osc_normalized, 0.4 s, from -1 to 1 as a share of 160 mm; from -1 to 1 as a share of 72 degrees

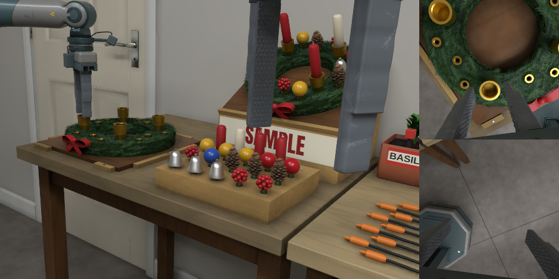R 456 -393 269, 0 0 -100, 0 -100 0, 128. L 383 537 101, 0 1 -100, 16 -99 -1, 50. Base. Camera 244 -697 358, 38 89 -26, 92 -38 4

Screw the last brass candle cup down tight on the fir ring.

[0.000, 0.000, 0.000, 0.000, 0.000, 0.000, -1.00, -0.001, 0.005, -0.079, 0.002, 0.001, 0.115, 0.23, 0.000, 0.000, 0.000]
